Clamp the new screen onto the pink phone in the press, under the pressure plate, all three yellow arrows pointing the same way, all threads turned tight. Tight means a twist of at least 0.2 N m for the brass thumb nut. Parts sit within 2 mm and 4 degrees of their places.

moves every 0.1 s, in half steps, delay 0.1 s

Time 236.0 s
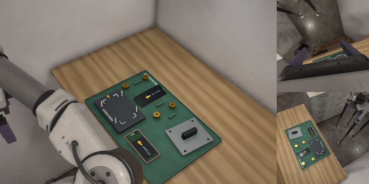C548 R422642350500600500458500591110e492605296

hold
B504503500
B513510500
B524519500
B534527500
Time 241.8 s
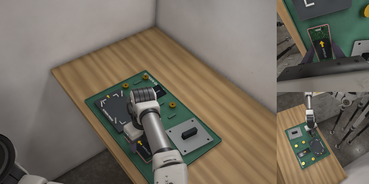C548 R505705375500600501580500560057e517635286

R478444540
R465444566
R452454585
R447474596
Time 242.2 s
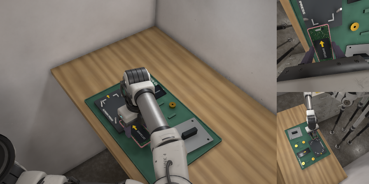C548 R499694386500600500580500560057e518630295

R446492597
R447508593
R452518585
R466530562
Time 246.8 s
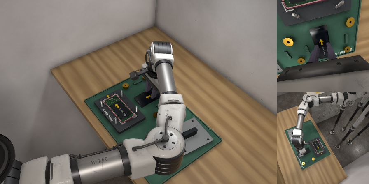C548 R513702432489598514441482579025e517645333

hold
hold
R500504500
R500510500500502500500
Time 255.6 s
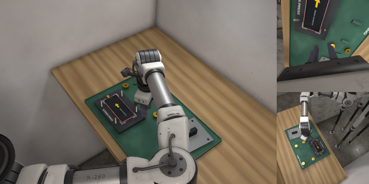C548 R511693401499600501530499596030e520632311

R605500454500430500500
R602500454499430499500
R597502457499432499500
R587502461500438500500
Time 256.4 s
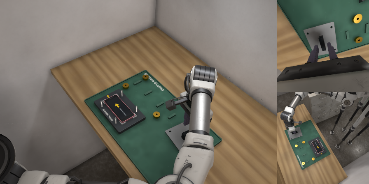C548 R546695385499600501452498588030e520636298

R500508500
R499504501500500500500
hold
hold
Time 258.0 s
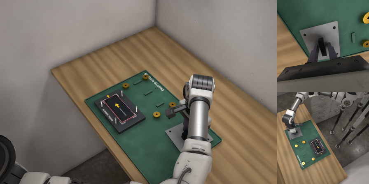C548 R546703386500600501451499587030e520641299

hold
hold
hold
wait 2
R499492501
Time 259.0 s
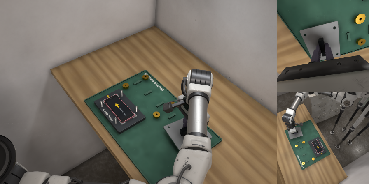C548 R543697387500600501457499590015e520639299

R412458540500558500500
R401478546500566500500
R398490546500570500500
R395498546501570501500
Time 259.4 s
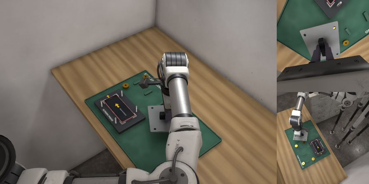C548 R524689395500600500500500600015e520632304

R398498546501570501500e500494550
R398498546500570500500
R398498546500570500500
R403500543500568500500
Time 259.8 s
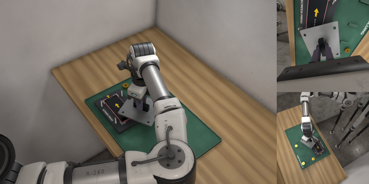C548 R501689405500600501549500587015e519630314

R413498539501560501500
R436500527501544501500
R462502516500526500500
R485504507500512500500
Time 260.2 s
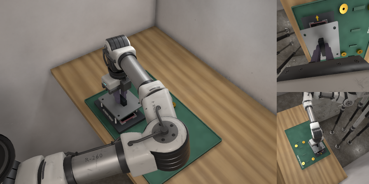C548 R485690412499600501579500562015e517627326

R494506503
hold
R500500500
hold
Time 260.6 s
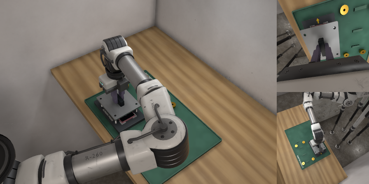C548 R484691413499600501580500560015e517627328

hold
R500500500
R500502500
R500504500
R500506500
R500508500
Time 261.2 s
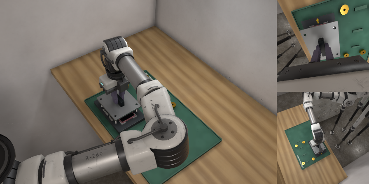C548 R484692413499600501580500560015e517628328

R500510500
R500510500
R500510500
R499510499
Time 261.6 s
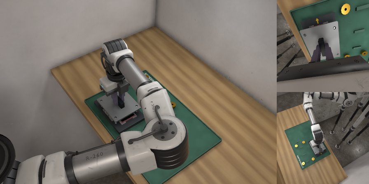C548 R484694413499600501580500560015e517629328

R499510499
R500510500
R500510500
R500506500
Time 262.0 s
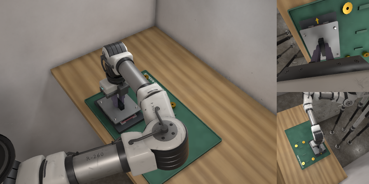C548 R484697413499600501580500560015e517630329

hold
hold
R500502500500500500510
hold
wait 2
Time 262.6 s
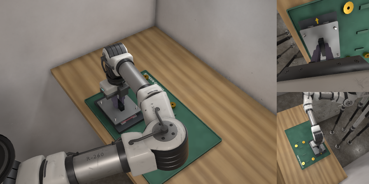C548 R484697413499600501580500560015e517631329

hold
hold
R500496500
R500488500
R500478500
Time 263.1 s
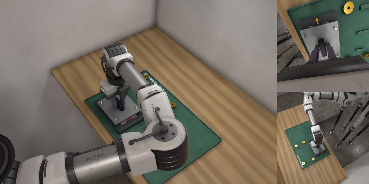C548 R484697413499600501580500560025e517631329

R501466501
R502460507500492500510
R505474521500474500500
R507490539500456500500
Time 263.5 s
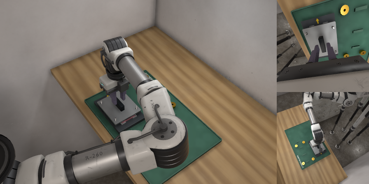C548 R484691413499600501579500561025e517628329

R510498559500436500500
R510500571500422500500
R512502575500416500500
R513504576500414497500
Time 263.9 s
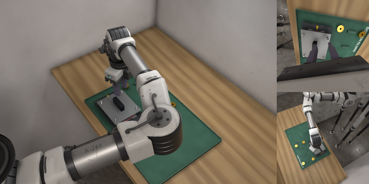C548 R486689425499600501545500589035e514630339

R512514572501418499500
R511526563501426499500
R508540544501448499500
R505546527501470499500
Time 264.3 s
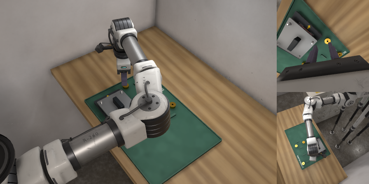C548 R488693440499600500487499599035e509634352

R503536511501486499500
R500518503
R500506500
hold
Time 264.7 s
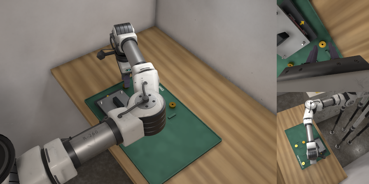C548 R489700444500600501473499596035e508638355

hold
R500502500
R499508499499500501500
R500516497
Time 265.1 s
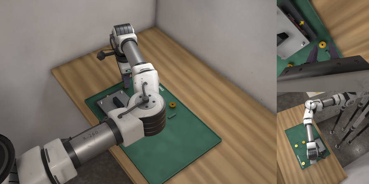C548 R489700444500600501473499596035e508638355

R501522499
R501520499
R500514500
R500508500
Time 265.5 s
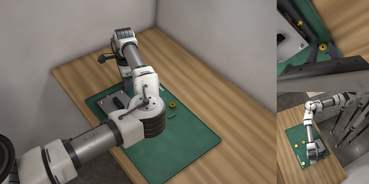C548 R489704444499600500473499596035e508640355

hold
hold
R500500500500500500483
hold
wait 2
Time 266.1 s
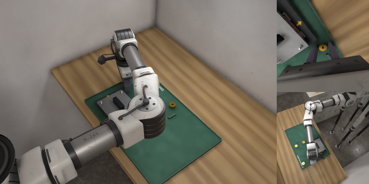C548 R489705444499600500473499596035e508640355

hold
hold
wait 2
R500490500
R499478499500496500500
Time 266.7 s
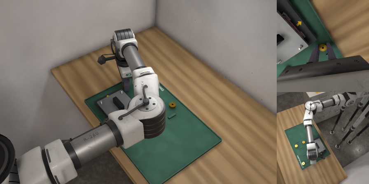C548 R489705444499600500473499596024e508640355

R498456493500482500500
R497440486500466500500
R494444475500444500500
R492460468500426500500
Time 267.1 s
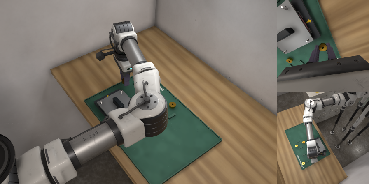C548 R488695441500600501456499590024e509636353

R494482463499416501500
R494494463499414501500
R492500465500416500500
R492500468500424500500
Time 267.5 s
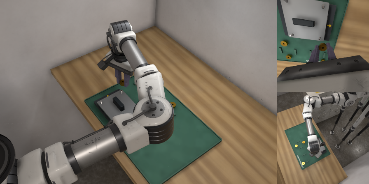C548 R487691434499600501412499547024e512634347

R494502478499446499500
R497504486497468500500
R498506493499484501500
R500508497
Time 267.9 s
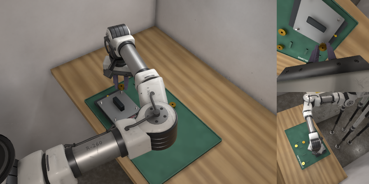C548 R486692429500600500401500513024e513634343

R500506500
hold
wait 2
R500502500
R500506500
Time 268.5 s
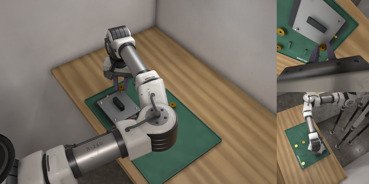C548 R486693429499600500401499512024e514635343

R500508500
R501506501
R501504501
R500504500
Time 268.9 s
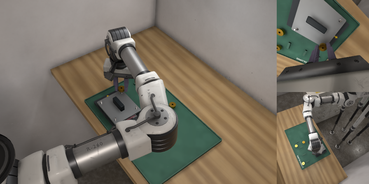C548 R486694429499600500401499512024e514636343

hold
hold
hold
R500504500
R500510500
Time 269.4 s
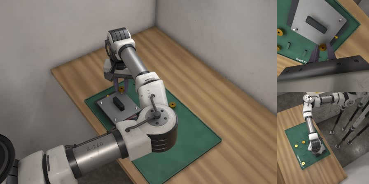C548 R486695429499600500401499512024e514636343

R500510500
R500506500501506499500
R500502500500540500500e501508499
R500502500500578500500
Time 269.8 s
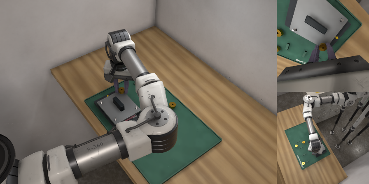C548 R486697429500600501401500514024e514637343

R500502500500602500500
R500502500500610500500
R500502500500612500500
R500502500500612500500
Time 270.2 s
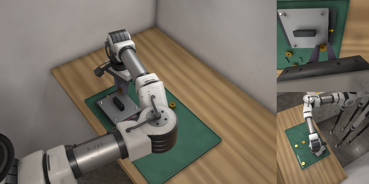C548 R486697429500600501432499574024e514637343

R500502500500612500500
R500502500500612500500
R500502500500612500500
R500502500500612500500
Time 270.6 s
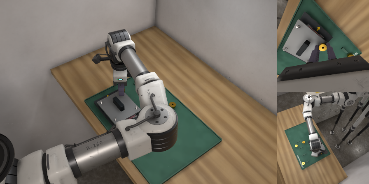C548 R486697429499600501509500600024e514635343

R500502500500612500500
R500502500500612500500
R500502500500612500500
R500502500500612500500
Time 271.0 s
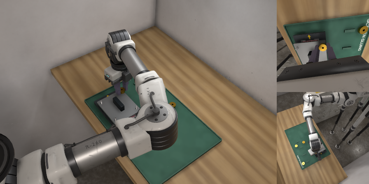C548 R486697429499600501580500561024e514633343

R500502500500612500500
R500502500500612500500
R500502500500612500500
R500502500500612500500
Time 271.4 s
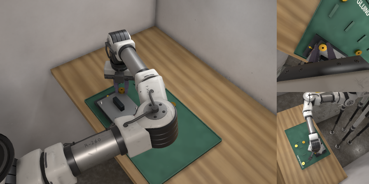C548 R486697429499600501598501482024e513631343

R500502500500612500500e497494503
R500502500500612500500
R500502500500612500500
R500502500500612500500
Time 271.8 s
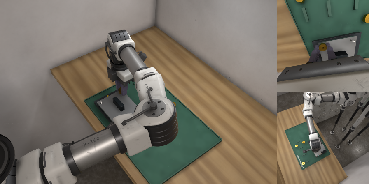C548 R486697429499600501553501415024e513629343

R500502500500612500500
R501502501500610500500
R501502501500606500500
R501502501500596500510
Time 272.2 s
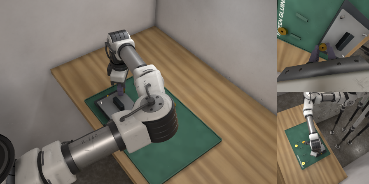C548 R486697429499600501473501404024e512626343

R500502500500562500507
R500502500500524500500
R500500500500506500500
hold
